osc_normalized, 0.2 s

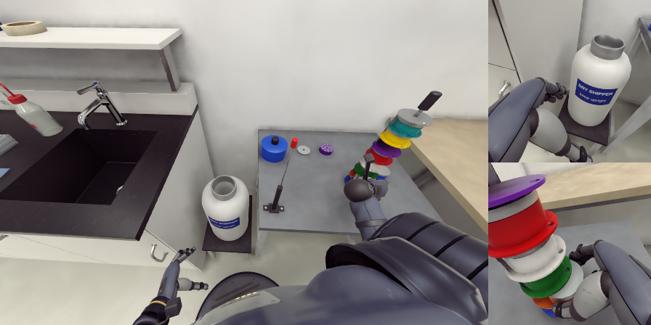R 299 -615 517, 59 -45 -67, -60 -80 2, 62, tips 15 8 124, 23 85 125, 6 85 125, -10 43 56, -22 42 51. L 262 80 432, 11 -63 -77, -98 -18 0, 96, tips 15 12 123, 21 -106 124, 4 -106 125, -13 -107 122, -28 -104 102. Base. Head -21 49. Camera 123 -28 1057, 61 -24 -75, -36 -93 0

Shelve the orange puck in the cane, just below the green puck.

[0.000, 0.000, 0.000, 0.000, 0.000, 0.000, -0.40, -0.002, -0.042, 0.001, 0.000, 0.031, 0.001, 0.001, 0.030, 0.002, 0.000, 0.000, 0.000, 0.000, 0.000, 0.000, 0.000, 0.000, 0.000, 0.000, 0.000, 0.000, -1.00, 0.000, 0.000, 0.000, 0.000, 0.000, 0.000, 0.000, 0.000, 0.000, 0.000, 0.000, 0.000, 0.000, 0.000, 0.000, 0.000, 0.000, 0.000, 0.000, 0.000]
